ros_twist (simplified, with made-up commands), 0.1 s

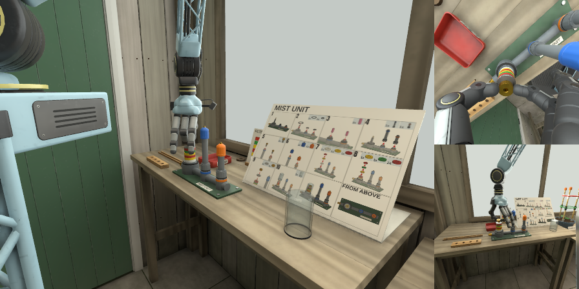R 565 -119 125, 0 1 -100, -99 -15 0, 25, tips 0 -26 158, 30 94 176, 0 22 160, -30 98 176. Camera -216 -461 312, 93 28 -23, 28 -96 -1

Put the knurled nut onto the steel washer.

twist: {linear: {x: 0.000, y: -0.001, z: -0.020}, angular: {x: 0.00, y: 0.00, z: 0.00}}
gripper: {position: 0.010}
thumb: {thumb_x: 0.000, thumb_y: 0.000, thumb_z: 0.000}
index: {index_x: 0.000, index_y: 0.000, index_z: 0.000}
middle: {middle_x: 0.000, middle_y: 0.000, middle_z: 0.000}
ring: {ring_x: 0.000, ring_y: 0.000, ring_z: 0.000}
